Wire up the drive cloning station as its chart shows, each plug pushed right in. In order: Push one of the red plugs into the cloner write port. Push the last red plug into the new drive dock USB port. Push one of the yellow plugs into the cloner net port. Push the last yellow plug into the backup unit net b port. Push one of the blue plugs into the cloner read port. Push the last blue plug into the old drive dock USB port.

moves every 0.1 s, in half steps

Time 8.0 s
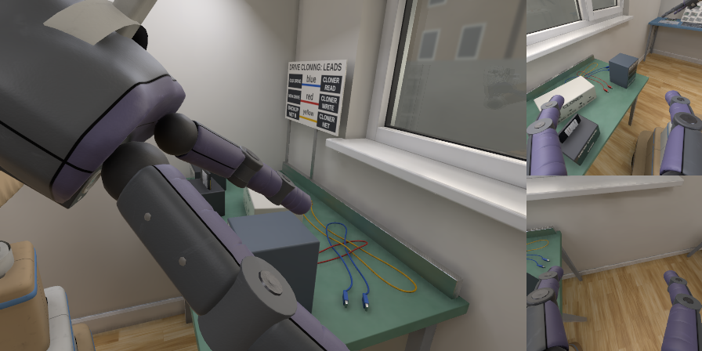C519 R506520282580560506508500400126t500426646i500574647e450430299 L413515459576536446443498418126t500575646i500426647e316521492

R498498498 L498498498
B503499500
B510498500
B520496500
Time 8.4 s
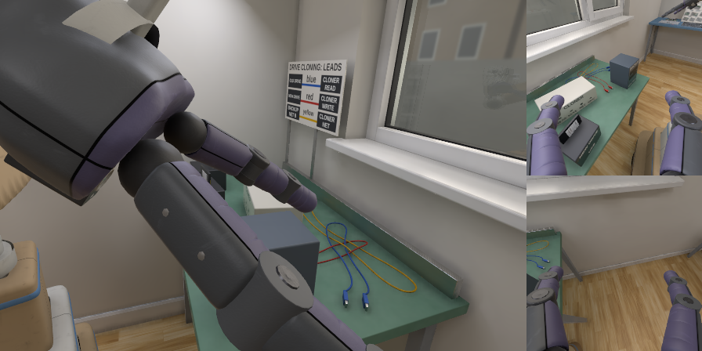C519 R508520283580560506508500400126t500426646i500574647e452430300 L415515460576536446443498418126t500575646i500426647e317521493

B530494500
B538492500
B542491500
B544491501
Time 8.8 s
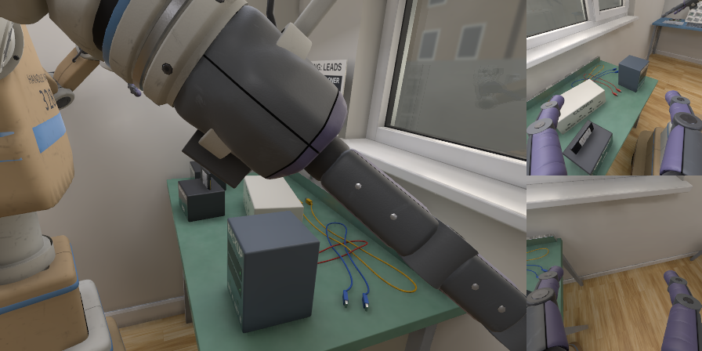C519 R524520290580560506508500400126t500426646i500574647e466430307 L431515467576536446443497418126t500575646i500426647e331521499

B544491501
B541492500
B534493500
B526494500
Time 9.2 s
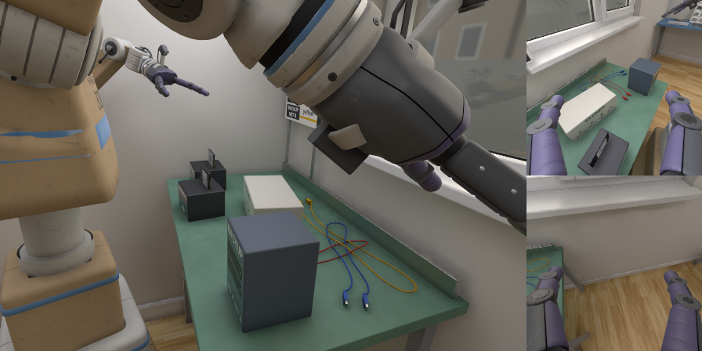C519 R539521297579560506508500400126t500426646i500574647e482430313 L446515474576536446443497418126t500575646i500426647e346521506

B515497500
hold
hold
hold
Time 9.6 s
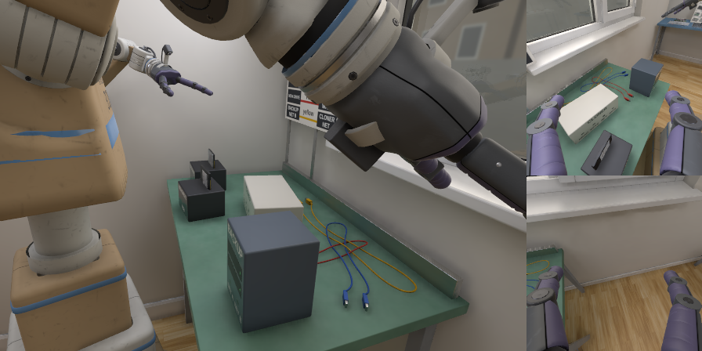C519 R540520297580560506508500400126t500426646i500574647e485430315 L447515474576536446443498418126t500575646i500426647e350521508

hold
hold
hold
hold
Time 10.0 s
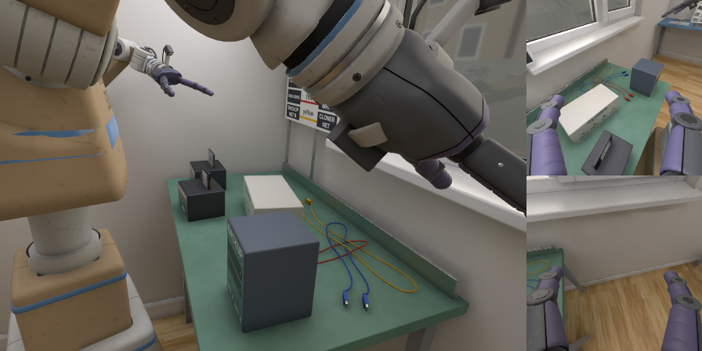C519 R541520298580560506508500400126t500426646i500574647e485430315 L448515475576536446443498418126t500575646i500426647e350521508

R516502494490500503500t500503500i500497500e530512537 L502498496509506493500t500497500i500504500
R539506492480498504500t500512500i500488500e559528575 L509500493517512486500t500488500i500512500
R564512496468496505500 L519502492522518480500t500488500i500512500
R580518494458494502500t500510500i500489500 L523504490526522475500t500490500i500511500
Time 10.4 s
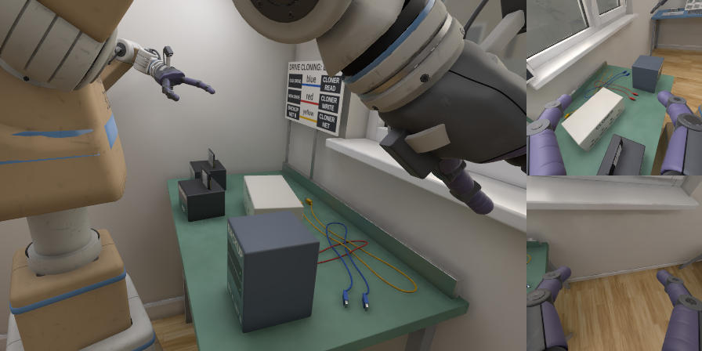C519 R551523296578563497510483402109t500437646i500562647e495435328 L451516473574535443436515425109t500563646i500438647e353521508

R594520497445490493500t500507499i500490499 L527504487526522475500t500493500i500511500
R604524500434484486500t500506500i500489500 L528506481526522477500t500494500i500511500
R595522511428472483500t500506500i500489500 L529506483522520482500t500495500i500511500
R578516517428462481500t500506500i500488500e535598571 L525506488517516484500t500494500i500511500
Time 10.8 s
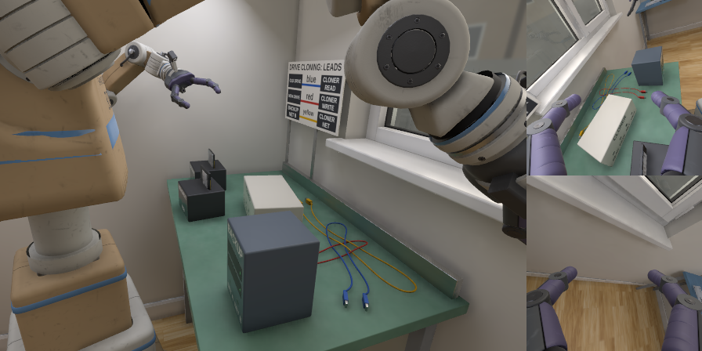C519 R572528297585551483521439424090t500444646i500551647e507454351 L457518470570534437429537440090t500556646i500450647e361522509

R558512519426458483500t500507500i500489500e525586550 L517504488513512487500t500493500i500511500
R544508520424456487500t500507500i500488500 L515504491513510489500t500492500i500511500
R536506523427454489500t500508500i500488500 L513504493513510491500t500492500i500512500
R532506523427452489500t500508500i500488500 L515504493511510491500t500492500i500512500
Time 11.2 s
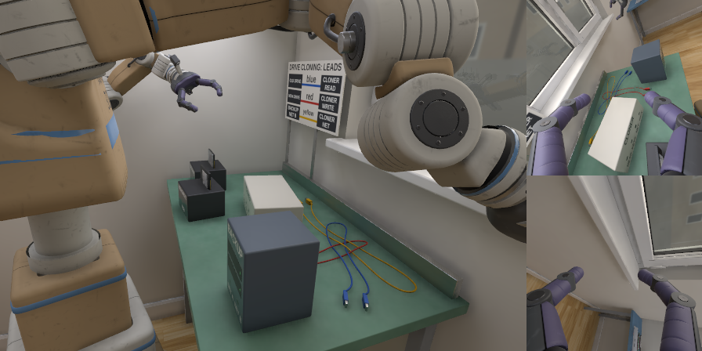C519 R583530303593535490532408476067t500453646i500537647e512473359 L461519469568535435428548450067t500547646i500463647e366522509

R527504526428452487500t500508500i500488500e505624532 L515502491513510489500t500492500i500512500
R521502532430450487500t500508500i500488500e493640533 L515504493515510487500t500492500i500512500e516490502
R516502543431446491500t500511500i500488500 L513506493515510487500t500489500i500506500e513484507
R511500547433446492500t500512500i500494500 L513504493517512486500t500488500i500506500e515486505
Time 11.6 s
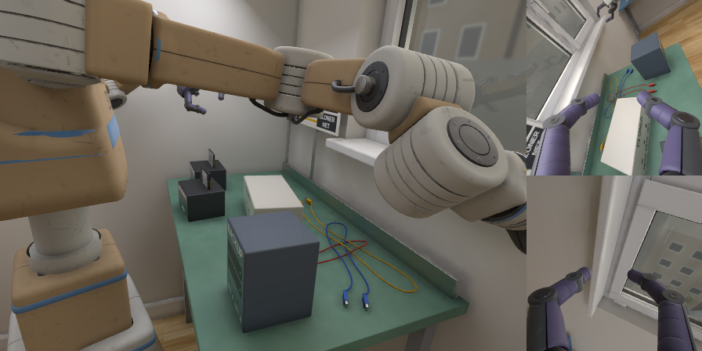C519 R588532312595529511524409535042t500465646i500523647e511502364 L465521467566535433429559462045t500535647i500474647e370520510

R503500552435444494500t500512500i500494500 L513504493517512486500t500488500i500504500
R498500558436444498500t500512500 L513504493517512486500t500497499i500503499
R492502563434446500500t500503499i500495498 L511504493517510486500t500493498i500513496
R488504567432446501500t500510497i500483494 L512506495519510486500t500495500i500501500
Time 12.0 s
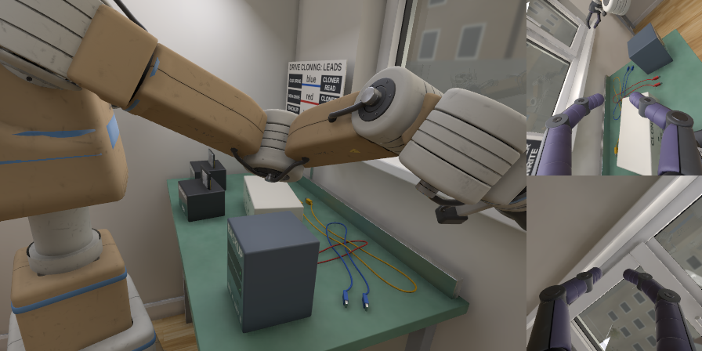C519 R587534326586540532500438578026t500476646i500518646e504525361 L468522466564537432433570476028t500526645i500482645e374519510

R485504570432448501500t500503499i500496499 L512504495517512486500t500493499i500508498
R479506574430450501500t500511497i500488496 L512504495517512486500t500487497i500514495
R473510579428450499500t500500502i500508503 L510504495517512486500t500499500i500496501
R470512581429450497500 L508504495519510486500
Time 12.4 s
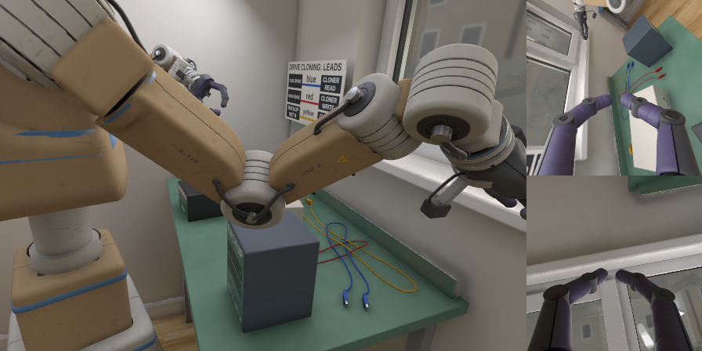C519 R582538342572560534468485594012t500483645i500511644e497540353 L470524465561540431439579491014t500518644i500487644e377517510

R464514586431450495500i500510503 L509506493519512484500t500506502
R457518595433446490500 L509506493519514484500
R449520601437444488500e469534469 L510506495521514484500
R440524608438444486500e473528466 L510506495523514484500
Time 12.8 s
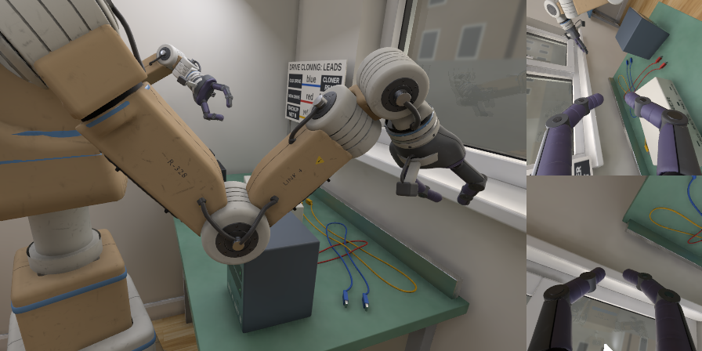C519 R572544363564572527436530571022t500480646i500519646e489549345 L473526464559542431449586509027t500522646i500478646e381516510

R427530617442440485500e469526475 L512508495524516482500
R415534623450438485500 L512508495524516480500
R405536624461440488500 L512508495524516480500
R401538616469446493500 L510508495526518481500
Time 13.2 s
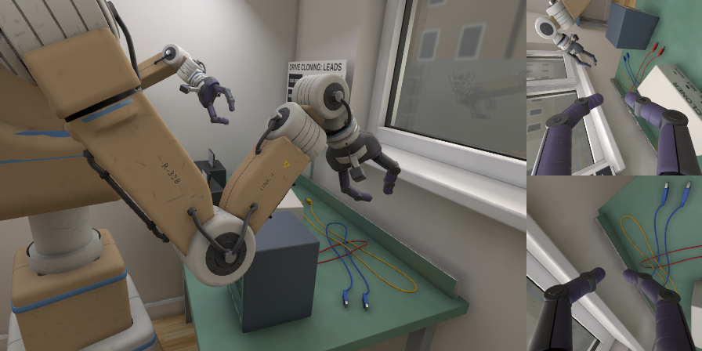C519 R553553388559576526419554523022t500480646i500519646e483554339 L476528464557546432464588530027t500522646i500478646e384514510

R394544611471448495500 L508508495526518481500
R389550601472448497500 L508506495526518481500
R386554585468446499500 L508508495526518481500
R382562570460442500500 L508508495526520481500
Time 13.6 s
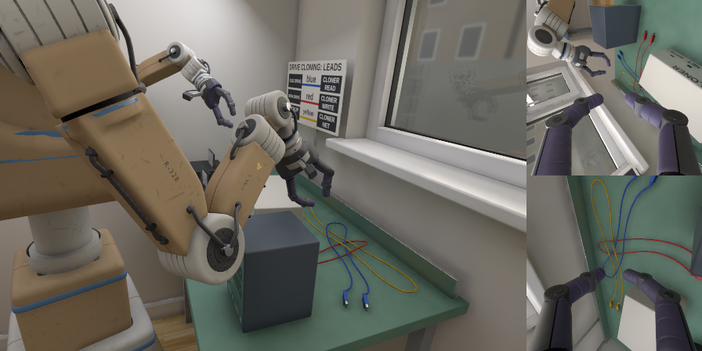C519 R529566408550582526420556478022t500480646i500519646e479556340 L478531463554552434482584551027t500522646i500478646e388511510

R390568545451438497500 L508508495524518482500
R400568524447436495500 L506506495523516484500
R412564506443436493500e489502513 L504506496521516486500
R423560495443440493500 L504504496519514488500
